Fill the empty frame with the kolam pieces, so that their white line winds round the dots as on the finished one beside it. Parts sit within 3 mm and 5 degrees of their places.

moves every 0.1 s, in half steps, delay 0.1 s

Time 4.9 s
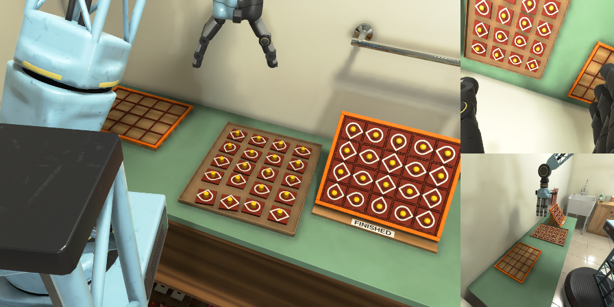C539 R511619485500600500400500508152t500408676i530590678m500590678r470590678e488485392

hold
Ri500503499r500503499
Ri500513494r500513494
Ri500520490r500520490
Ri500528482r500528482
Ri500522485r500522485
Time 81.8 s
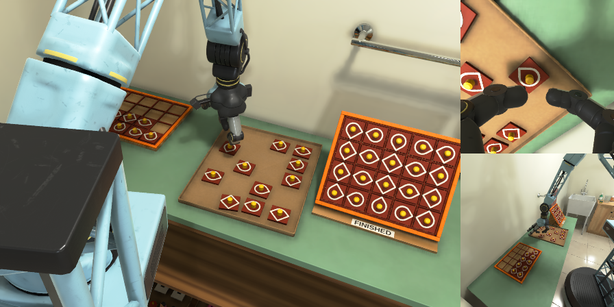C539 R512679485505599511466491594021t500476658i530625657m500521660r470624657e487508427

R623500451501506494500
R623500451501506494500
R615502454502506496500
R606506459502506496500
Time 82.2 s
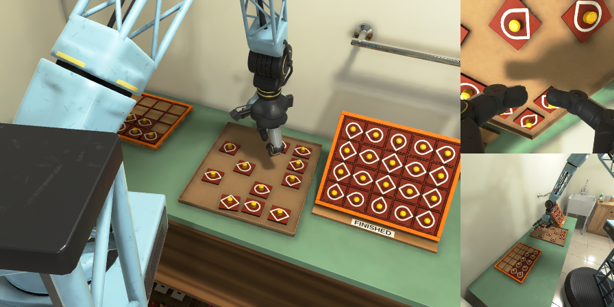C539 R538679475508599512469491595021t500476658i530625657m500521660r470624657e502509419

R584512467502504496500
R561516476
R537514485500502497500
R522508492
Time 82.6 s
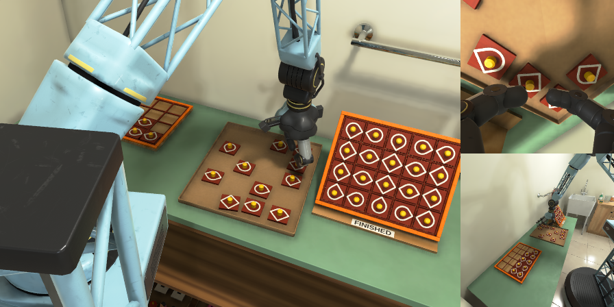C539 R555682468510599513472491595021t500476658i530625657m500521660r470624657e514512413

R506504498
hold
hold
hold
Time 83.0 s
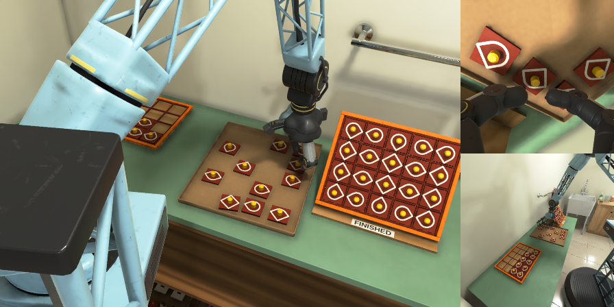C539 R557683468511599513472491596021t500476658i530625657m500521660r470624657e515513413

R500512500t500504500m500497501
R499522498t500505500m500496501
R499524498t500505500m500495500
R500518500t500504500m500495500
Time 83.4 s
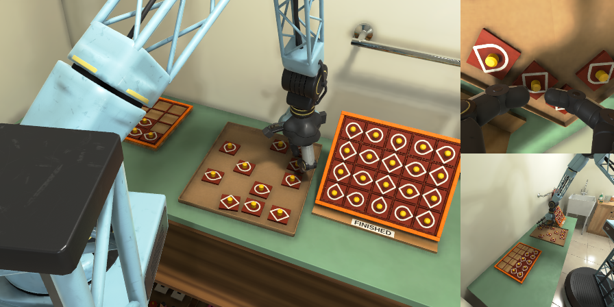C539 R557686468511599512472491596016t500479658i530625657m500518660r470624657e516515414

R500512500t500503500m500495500
R500506500t500503500m500495500
Rt500504500m500495500
Rt500504500m500499500
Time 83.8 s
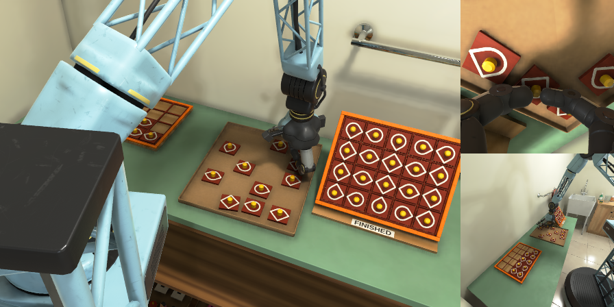C539 R557688468511599513472491596007t500483658i530625657m500513660r470624657e517517416

Rt500501498i500498502m500497498r500498501
Ri500493506r500496504
R500498500t500501498m500495497r500493506
R500494500i500493506m500496498r500492506
R500482500i500494505m500496499r500494505
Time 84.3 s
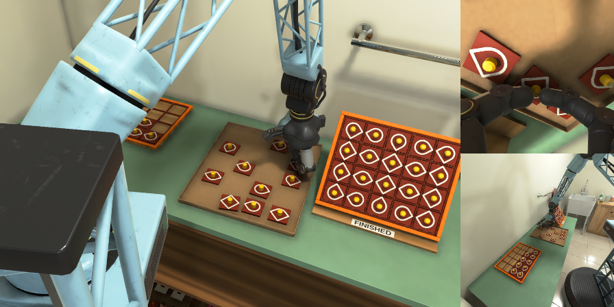C539 R557688468511599513472491596006t500483658i530620661m500512660r470621660e517517416

R498472501i500495504r500495503
R487468506i500498501r500495503
R472468510r500497502
R448468519500498500500i500499500r500498502
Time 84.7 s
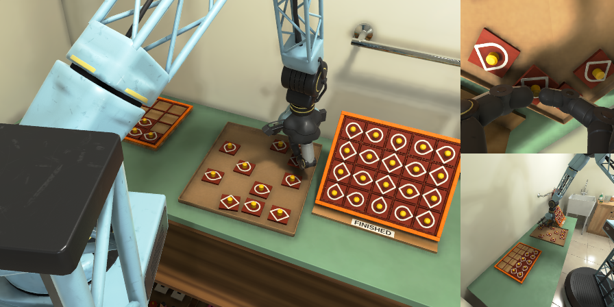C539 R556683468511599513472491596005t500483658i530614666m500512660r470613666e515513414

R426466530i500497502e434468518
R400478539
R382492548
R374500549r500501499
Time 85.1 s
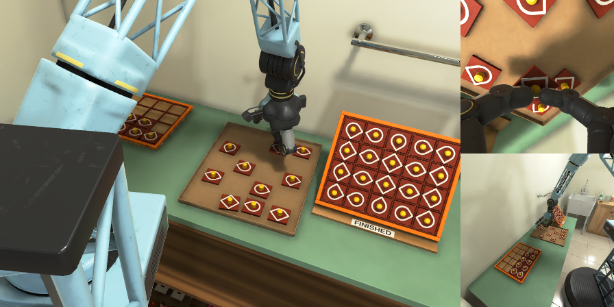C539 R540676474511599513471490595005t500483658i530612667m500512660r470611668e502507417

R373500550500498500500
R372498549
R373500550r500499500
R373500550
